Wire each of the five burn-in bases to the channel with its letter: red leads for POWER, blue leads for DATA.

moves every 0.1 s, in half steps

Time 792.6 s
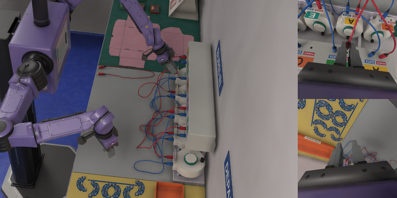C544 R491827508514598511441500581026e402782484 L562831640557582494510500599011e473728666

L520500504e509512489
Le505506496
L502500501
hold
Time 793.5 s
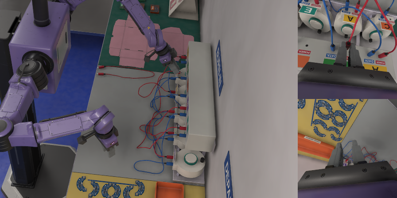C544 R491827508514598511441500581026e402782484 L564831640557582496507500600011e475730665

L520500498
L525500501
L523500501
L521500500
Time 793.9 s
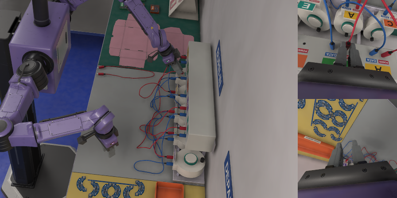C544 R491827508514598511441500581026e402782484 L568831640557582496507500600011e477732667

L518500499
L520500498499500498500
L523500499
L529498500
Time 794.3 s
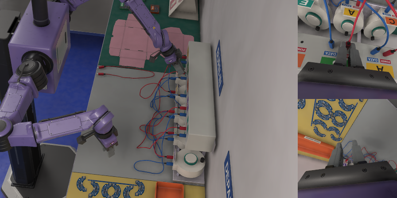C544 R490827508514598511441500581026e402782484 L570832640557582496507500600011e479734669

L533500499499500496500
L535502498499500490500
L535502498
L529500500500500492500
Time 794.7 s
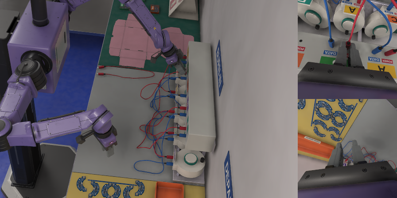C544 R490827508515598511441500581026e402782484 L571832640558581496507500600011e480736668

L529500500499500496500
hold
hold
hold
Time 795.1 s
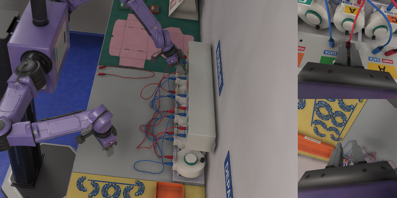C544 R490827508515598510441500581026e402782484 L571832639557582496507500600011e481736670

hold
hold
L516500499499500496500
L504500501499500498500
L502498499
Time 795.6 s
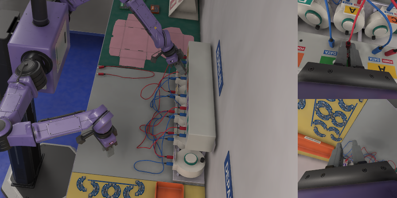C544 R490827508514598510441500581026e402782484 L571832639557582496507500600011e480736669

L502500499500500500510
L502500499500500500509
L502500499
hold
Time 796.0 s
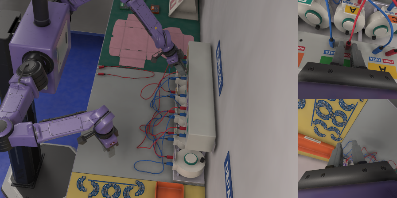C544 R491827508514598511441500581026e402782484 L572832639557582496507500600020e480735669

hold
L494498502
L484498501e491488497
L459494502e473470485
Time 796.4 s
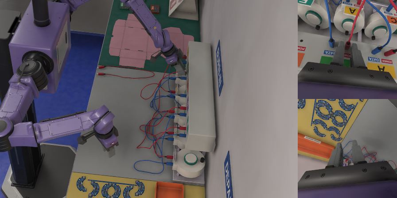C544 R491827508514598511441500581026e402782484 L570831639557582496507500600020e479734669

L430492504e454454472
L393494511500508500500e427436457
L364496520500518500500e409430448
L345508534501538502500e406436457
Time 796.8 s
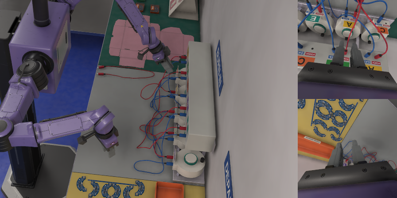C544 R491827508514598511441500581026e402782484 L553830641557582492513500599020e469725662

L339520548502558506500e423448487
L347538562504582507500e466464554
L360548569505598509503e504478618
L373558571504608507500e529496654
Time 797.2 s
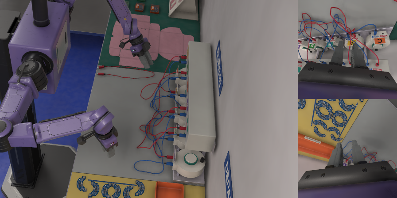C544 R490827508514598511441500581026e402782484 L530835650548583474549499587023e460718666

L378560574504612507500
L377562576506614507500
L375560579508614506503
L377560583510614505500
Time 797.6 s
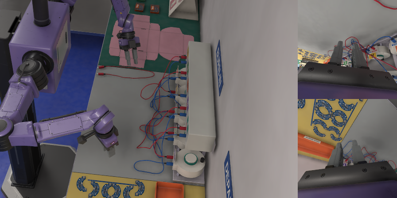C544 R491827508514598511441500581026e402782484 L508845664517586452595499532026e465720687

L380558586509612503500
L381560592509612502500e543538506
L382560594508614500500e553544474
L384558595508614500500e559548445
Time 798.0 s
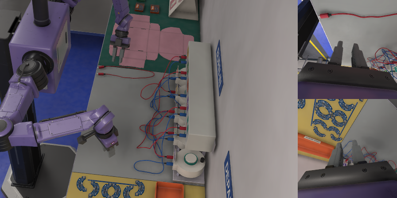C544 R491827508514598510441500581026e402782484 L488855679486589456595499469026e472726689

L390554591508614498500e558554428
L401548582507610496500e553556418
L419544572507604496500e545556412
L443540555505588496500e535552423
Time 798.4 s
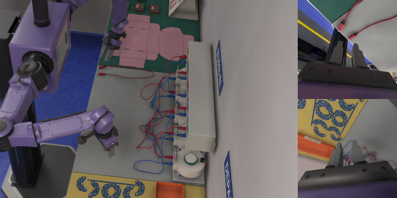C544 R491827508514598511441500581026e402782484 L472863692466591475559499419026e480735677

L467540535503568497500e527544450
L484534517501542498500
L494528508501522498500
hold
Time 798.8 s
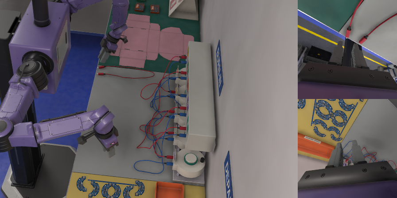C544 R491827508514598511441500581026e402782484 L469869696462591485537500407026e484741671

hold
hold
L499500498
hold
hold
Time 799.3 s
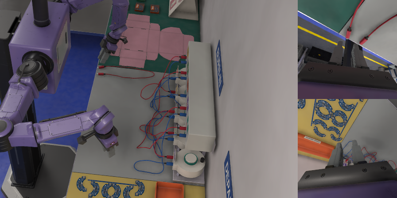C544 R491827508514598511441500581026e402782484 L469869696462591485537500407026e485742672

L500502500499500502500
L501506502497502505497
L502514501496502514500
L505524503494502521500e527552492
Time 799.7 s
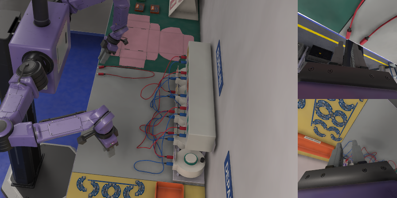C544 R491827508514598511441500581026e402782484 L469870696460590484536500407023e486744671

L505536503491502526500e534572488
L505542503490500524500e533580490
L505542503493500517500e526572488
L502538501e517554493
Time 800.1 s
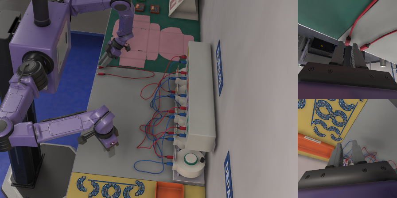C544 R491827508514598511441500581026e402782484 L470877696447582480535500406023e491756670

L500526500e509534495
L500516500
L500506500500500500500
L500504500500500500477
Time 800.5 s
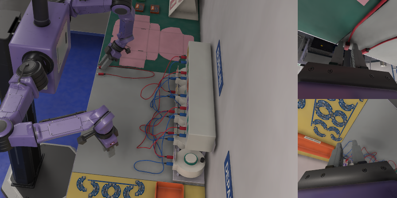C544 R491827508514598511441500581026e402782484 L470880696446582480535500406023e492761669

L500502500
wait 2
L500500500
L500494500
L500482500
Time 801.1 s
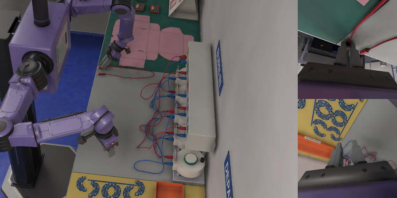C544 R491827508514598511441500581026e402782484 L470880696446582480535500406011e492761669

L501458498
L505434490500496500500
L518420476500484500500
L535422462500466500500
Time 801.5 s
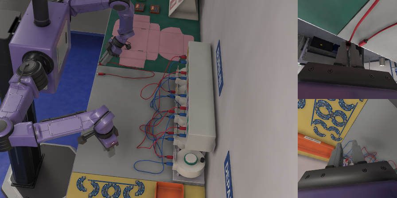C544 R491827508514598510441500581026e402782484 L471871695447582479538500407011e489753666

L563440446501442502500
L586458432499422502500
L609472424498406501500
L620476418498396501500
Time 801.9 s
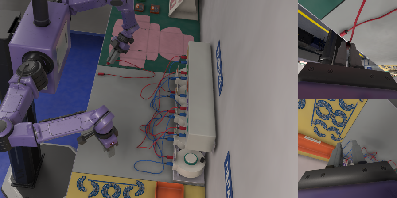C544 R491827508514598511441500581026e402782484 L483862684459582460570501429011e486747664

L628478418499390498500e489480499
L630476419499388498500e485470505
L633476427499388498500e480462510
L632476438498388499500e479462506
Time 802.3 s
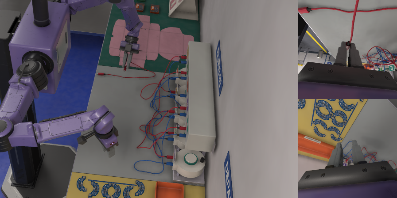C544 R491827508514598511441500581026e402782484 L505858671491582444599500484011e484743664

L633478450498388499500e478464502
L632478461499388498500e477466499
L634478473500388500500e479468498
L631476486500388500500e480472497
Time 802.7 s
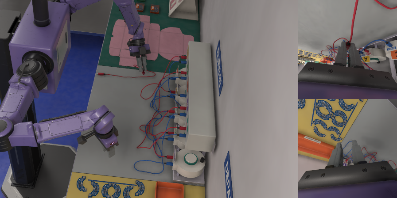C544 R491827508514598510441500581026e402782484 L527855663527582449588500547011e480737664

L628478502500388500500e484478501
L617480515499390498500e488486502
L600484528500396500500e493496492
L580494539500406500500e500510473
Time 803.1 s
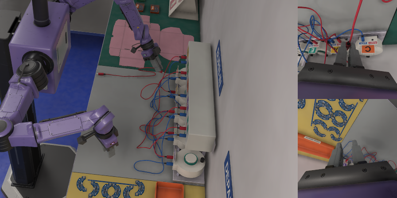C544 R491827508514598511441500581026e402782484 L547851665552582474544500590011e478734664

L566512545500426500500e514528469
L554534549502446499500
L542558548502468499500
L527576548
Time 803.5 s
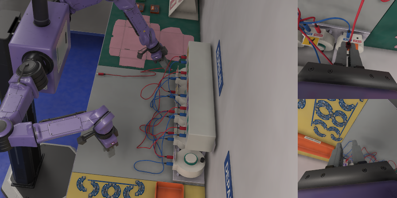C544 R491827508514598511441500581026e402782484 L557855672557582494509500600011e482740661

L513580544
L505572538
L500552527
L499532519
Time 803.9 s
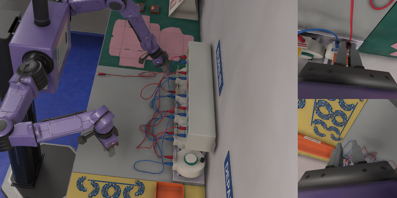C544 R491827508514598511441500581026e402782484 L559867679557582496507500600011e488751661

hold
hold
hold
hold
L501500502
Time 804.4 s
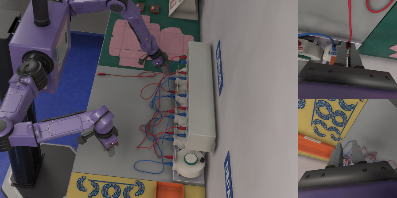C544 R491827508514598511441500581026e402782484 L559869680557582496507500600011e488753661

L503500503
L511500503
L517498501
L518498499
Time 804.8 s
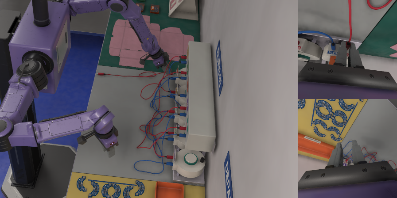C544 R491827508514598511441500581026e402782484 L561869680557582496507500600011e489753663

L518500499
L518500499
L522500498
L524500497
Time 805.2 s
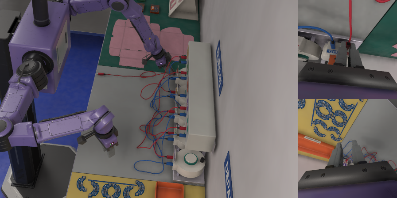C544 R491827508514598511441500581026e402782484 L564869680557582496507500600011e490754666

L530500495
L532502497498500494500
L535502498498500488500
L530502497499500490500
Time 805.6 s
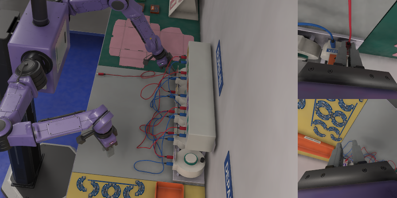C544 R490827508514598511441500581026e402782484 L565869680558581496507500600011e490755668

L529500498500500494500
hold
L529500500
hold
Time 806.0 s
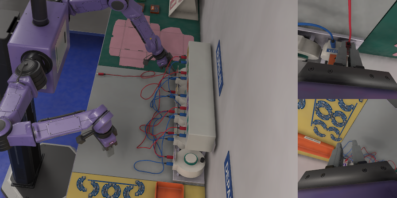C544 R490827508514598510441500581026e402782484 L565869679557582496507500600011e490755668

hold
hold
L515500500499500496500
L504498501499500498500e495496485
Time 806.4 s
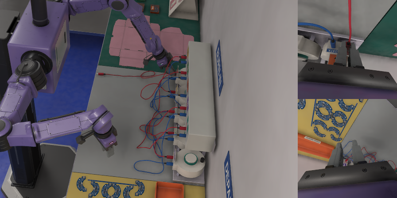C544 R490827508514598511441500581026e402782484 L565869679557582496507500600011e490755668

L502498501e495496485
L502498499500500500515e498500488
Le500504494
L502500499
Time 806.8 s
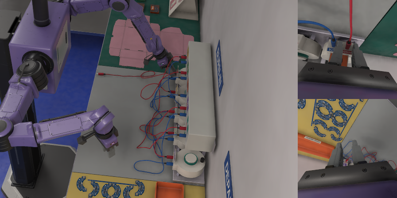C544 R491827508514598511441500581026e402782484 L566869679557582496507500600026e490754666

hold
L499500502
hold
L500500500
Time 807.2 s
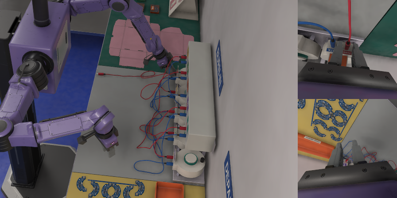C544 R491827508514598511441500581026e402782484 L565869680557582496507500600026e490754666

hold
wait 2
L498492501
L496482501
L490460501
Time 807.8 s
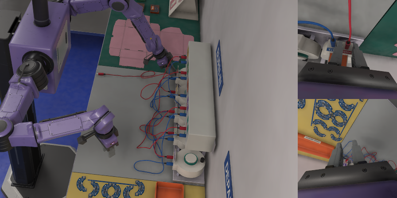C544 R491827508514598511441500581026e402782484 L565868680557582496507500600026e489753666

L477442501
L455434503
L432440504
L412456505
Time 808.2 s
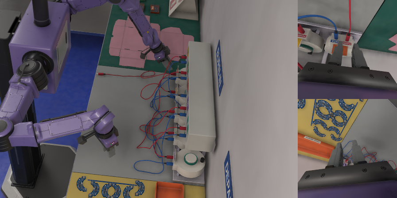C544 R491827508514598511441500581026e402782484 L559858680557582496507500600026e484743665

L402468506500500500494e459448468
L392476509e459448489
L388478510e460444512
L394482509e463448524
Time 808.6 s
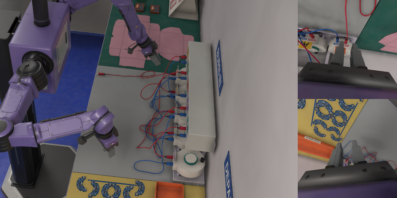C544 R491827508514598511441500581026e402782484 L542853681557582496507500600020e477734661

L408486507e468458520
L437490504e478472511
L463494503e489486503
L484498501e496494499
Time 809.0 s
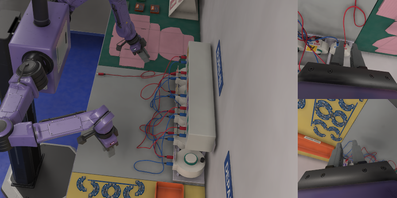C544 R491827508514598511441500581026e402782484 L529851682557582496507500600020e473729663

Le498498501
hold
hold
hold
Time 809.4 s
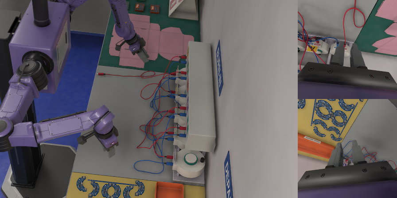C544 R491827508514598511441500581026e402782484 L528851682557582496507500600020e473728663

L498500499500504500500
L493502498500510500500
L480504496501528502500
L467508493501548504500
